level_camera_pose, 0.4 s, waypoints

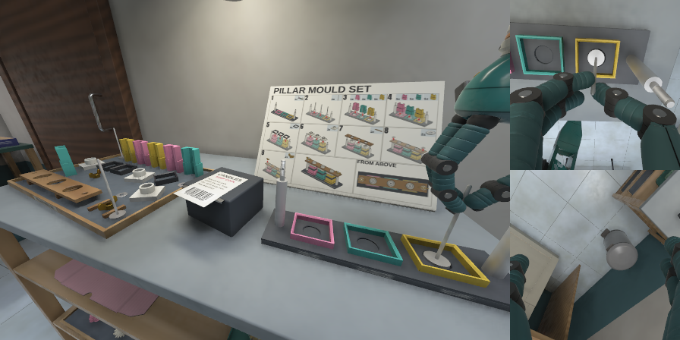R 400 -96 -138, 0 100 0, -42 0 91, 126, tips 0 -75 146, 12 74 147, -12 74 147. L 255 105 173, 0 100 0, 94 0 -34, 1, tips 0 5 142, 12 -8 144, -12 -18 147. Base. Head 40 22. Camera 221, 0 37 93, 100 0 0
R600476215500600500458500591126t500500500i500500500m500500500 L564526293500600500594500466001t500500500i500500500m500500500 B500500500 E500500

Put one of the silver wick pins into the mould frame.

R600476216500600500457499591126 L564526293500600500594500466009t500505500i500496500m500496500
